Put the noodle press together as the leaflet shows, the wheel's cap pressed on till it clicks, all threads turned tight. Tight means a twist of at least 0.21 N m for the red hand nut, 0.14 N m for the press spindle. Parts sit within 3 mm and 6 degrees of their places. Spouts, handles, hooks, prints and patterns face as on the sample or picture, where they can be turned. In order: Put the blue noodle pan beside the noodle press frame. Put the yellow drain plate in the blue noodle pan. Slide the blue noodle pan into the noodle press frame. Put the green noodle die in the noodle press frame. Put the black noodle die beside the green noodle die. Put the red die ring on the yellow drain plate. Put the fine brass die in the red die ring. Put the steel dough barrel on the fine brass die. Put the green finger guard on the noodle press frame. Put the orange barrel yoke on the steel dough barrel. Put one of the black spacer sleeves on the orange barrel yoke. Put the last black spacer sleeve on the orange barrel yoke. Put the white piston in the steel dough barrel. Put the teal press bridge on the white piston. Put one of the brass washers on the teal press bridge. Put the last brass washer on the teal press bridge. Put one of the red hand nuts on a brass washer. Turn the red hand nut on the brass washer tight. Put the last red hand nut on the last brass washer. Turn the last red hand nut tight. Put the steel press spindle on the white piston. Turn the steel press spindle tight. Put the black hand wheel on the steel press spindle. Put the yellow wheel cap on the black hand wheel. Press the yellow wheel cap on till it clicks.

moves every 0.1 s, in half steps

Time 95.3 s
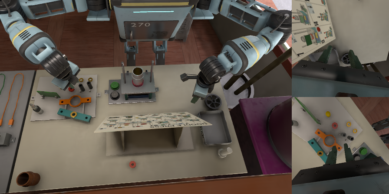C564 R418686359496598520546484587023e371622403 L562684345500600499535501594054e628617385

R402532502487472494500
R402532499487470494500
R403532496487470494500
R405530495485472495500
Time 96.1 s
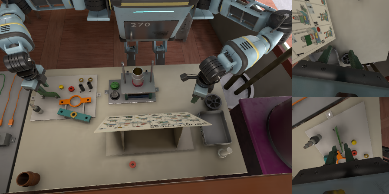C564 R382698358500600502510498600023e364632431 L562684345500600499535501594054e628617385

R486514499497496499500
R494512501
R497506499
hold
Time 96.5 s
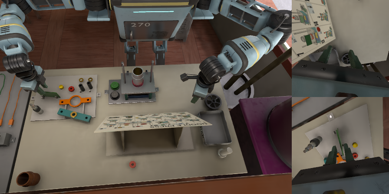C564 R380700358500600501509499600023e363632432 L562684345500600499535501594054e627617385

R502500499
hold
hold
hold
R500512500500498500500
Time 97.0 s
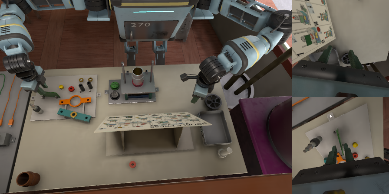C564 R380700358500600501509499600023e363632431 L562684345500600499535501594054e627617385

R501526502
R499534503
R498538501
R500534500
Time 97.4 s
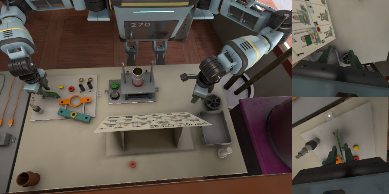C564 R380707358500600501508499600023e364632430 L562684345500600499535501594054e627617385

R500526500
R500514500
hold
hold
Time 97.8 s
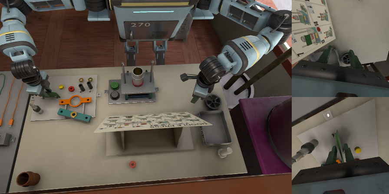C564 R380710358500600501508499600023e364632429 L562684345500600499535501594054e627617385

R500500500500500500476
hold
hold
hold
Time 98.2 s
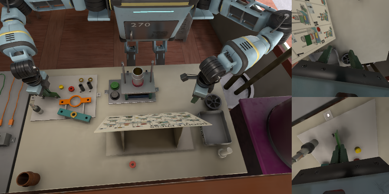C564 R380710358500600501508499600003e364632429 L562684345500600499535501594054e627617385

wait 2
R500494500
R500486500
R500470500
R505458501
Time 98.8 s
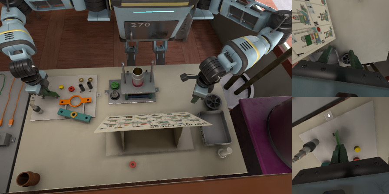C564 R380707358500600501508499600003e364632430 L562684345500600499535501594054e627617385

R524446505500498500500
R544440509
R563438512500498500500
R575440514500496500500
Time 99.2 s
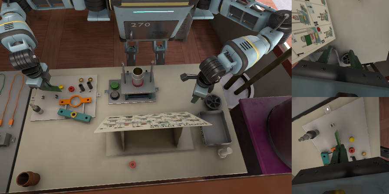C564 R389695360500600501507499600003e363631432 L562684345500600499535501594054e627617385

R582442515
R584444514502496499500
R587448514
R589452513502496499500
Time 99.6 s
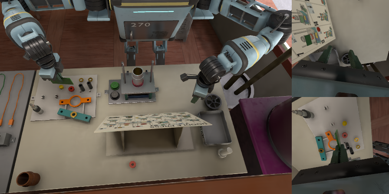C564 R408682363499600501504499600003e364629426 L562684345500600499535501594054e627617385

R589454513
R590456515500496500500e513476442
R591460517e518468439 Le500496500
R592462516501496497500e523464431
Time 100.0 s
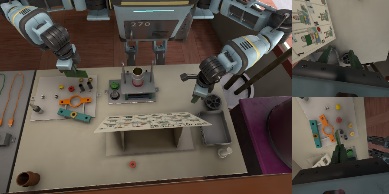C564 R427672367499600501501499600003e367624413 L562684345500600499535501594054e627616385

R593466518e531462426 Le499500498
R595470521500496500500e540456421
R595476524500496500500
R596480526
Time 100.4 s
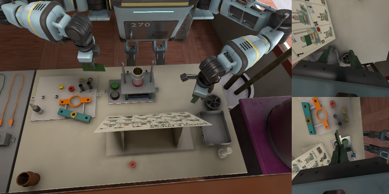C564 R448665371499600500498500600003e376615396 L562684345500600499535501594054e627616385

R597488527501496497500
R598496529e575460422
R595506533502496499500e586462425
R593516534500496500500e590470427
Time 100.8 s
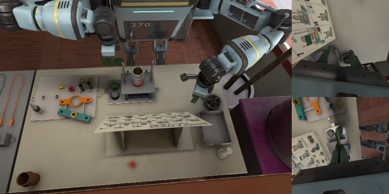C564 R469664378499600501496499600003e393606379 L562684345500600499535501594054e627616385

R591530530e601482430
R587540526499496498500
R574552515
R560554504501498497500
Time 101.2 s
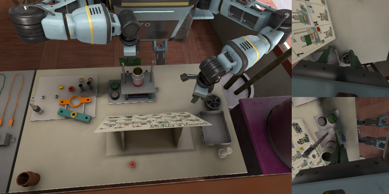C564 R488673384499600500493500600003e415605365 L562684345500600499535501594054e627616385

R538544499502498499500
R519532496500498500500
R509522495
R503514498
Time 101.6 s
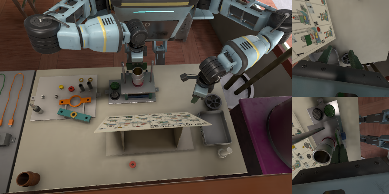C564 R494681383499600501492499600003e422610361 L562684345500600499535501594054e627616385

R500508500
R500504500
hold
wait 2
R500502500
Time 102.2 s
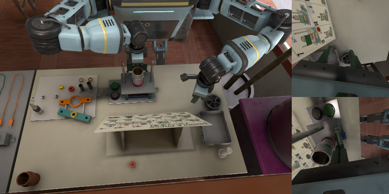C564 R494682383499600501492499600003e422610360 L562684345500600499535501594054e627616385

R500506500
R501508502
R501510502
R500512500
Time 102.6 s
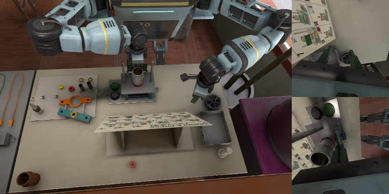C564 R494684383499600500492499600003e423611360 L562684345500600499535501594054e627616385

R500512500
R500510500
hold
hold
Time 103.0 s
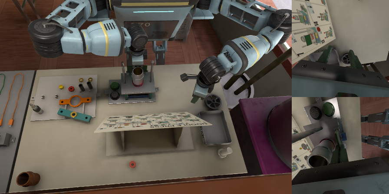C564 R494686383499600500492499600003e423613360 L562684345500600499535501594054e627616385

hold
R500508500e502500499
R500516500e501506497
R500518500e501506497
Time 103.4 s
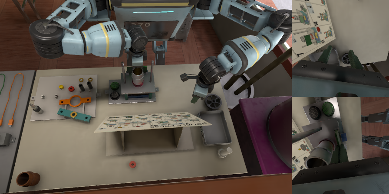C564 R494688383499600500492499600003e423613359 L562684345500600499535501594054e627617385

R500514500
hold
hold
hold
R500502500500500500510
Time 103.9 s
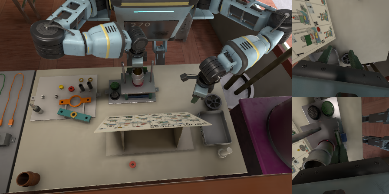C564 R494689383499600500492499600003e424614359 L562684345500600499535501594054e627616385

R500502500500500500508
hold
hold
hold
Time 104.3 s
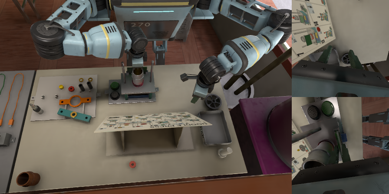C564 R494689383499600500492499600011e424614359 L562684345500600499535501594054e627616385

hold
hold
R500490500
R500478500
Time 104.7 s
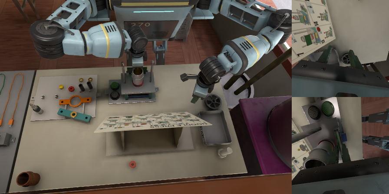C564 R494688383499600500492499600011e424614359 L562684345500600499535501594054e627616385

R500460500
R497442502
R483426507
R467416510
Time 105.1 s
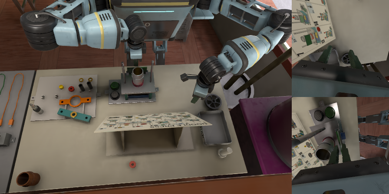C564 R491674384499600500492500600011e420607362 L562684345500600499535501594054e627616385

R448416507e433456544
R433422500500498500521e416466555
R420442486e405494560
R412464472500500500540e401516564
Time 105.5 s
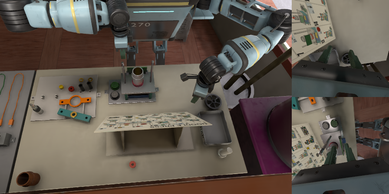C564 R476659383500600500491500600035e402601373 L562684345500600499535501594054e627616385

R409490458501500502500e405532564
R410510448501498502532
R414528443
R417542444500500500521
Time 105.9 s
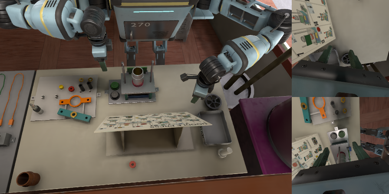C564 R457662372500600501490499600081e383610387 L562684345500600499535501594054e627616385

R421552447
R424558452
R427562457499498503500
R427568461
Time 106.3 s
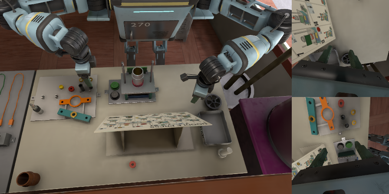C564 R440675362500600502490498599088e374621398 L562684345500600499535501594054e627616385

R428572463
R430574467e482522536
R435576471e484518532
R436578473497498499500e488520528
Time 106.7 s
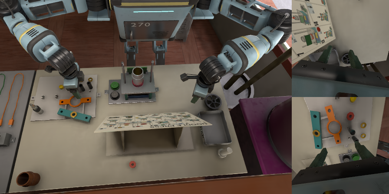C564 R425692355500600502489498599088e370627406 L562684345500600499535501594054e627616385

R442576476
R450570481
R464552486
R480534493
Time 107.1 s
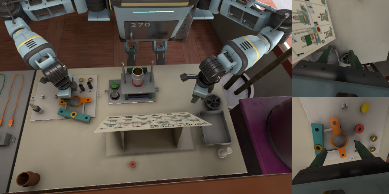C564 R415705351500600501489499599088e369630409 L562684345500600499535501594054e627616385

R491522496
R496514498
R500508500
hold
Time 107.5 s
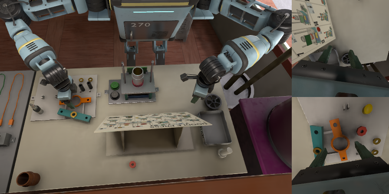C564 R414708351500600501489499599088e369631408 L562684345500600499535501594054e627616385

hold
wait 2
R500508500
R500518500
R500530500
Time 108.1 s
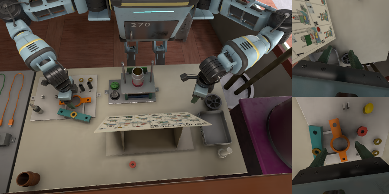C564 R414710351500600501489499599088e369632408 L562684345500600499535501594054e627616385

R499534498
R500530500
R502520499
R500512500
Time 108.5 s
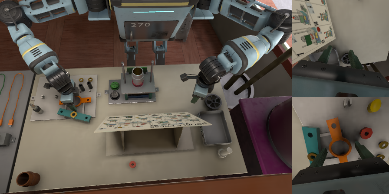C564 R414716351500600501489499599088e370633406 L562684345500600499535501594054e627616385

R500504500
hold
R500498500500500500460
R500500500500500500460
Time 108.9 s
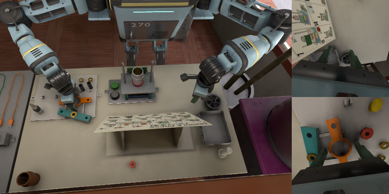C564 R414717351500600501489499599080e370633406 L562684345500600499535501594054e627616385

R500500500500500500460
R500500500500500500460
R500500500500500500490
R500500500500500500490
R500500500500500500490
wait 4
R500492500
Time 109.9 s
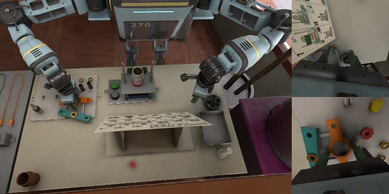C564 R414716351500600501489499599067e370633406 L562684345500600499535501594054e627616385

R502482499
R512462497
R525444495
R541428490e509476479
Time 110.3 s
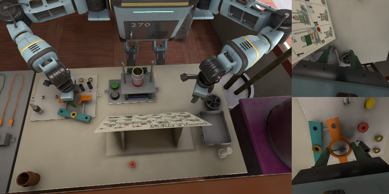C564 R418707350500600501489499599067e370632406 L562684345500600499535501594054e627616385

R556418489
R565414488500502500500
R568416490
R569416492
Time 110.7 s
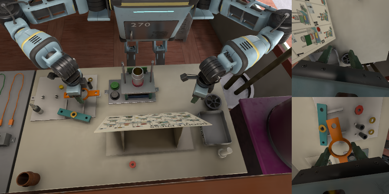C564 R432688347500600500490500599067e373626398 L562684345500600499535501594054e627616385

R570418494
R573420495e537460448
R575422498502502499500e543458447
R577424502e547456450
